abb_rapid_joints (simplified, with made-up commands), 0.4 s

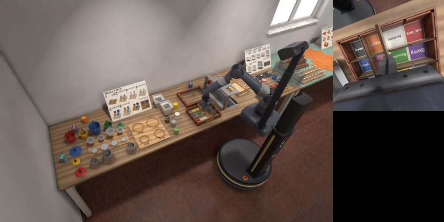R joints -45 66 69 10 53 38, 395 378 77, -20 0 -98, -1 100 0, 5. Torso joints 589. Base. Camera -680 1373 1510, 62 -32 -72, -45 -89 1
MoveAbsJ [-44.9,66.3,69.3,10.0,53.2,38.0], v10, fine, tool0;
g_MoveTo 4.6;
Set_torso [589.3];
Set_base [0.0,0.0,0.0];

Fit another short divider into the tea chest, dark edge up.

MoveAbsJ [-45.0,66.9,69.5,9.8,51.8,38.0], v20, fine, tool0;
g_MoveTo 0.0;
Set_base [0.1,0.1,0.0];
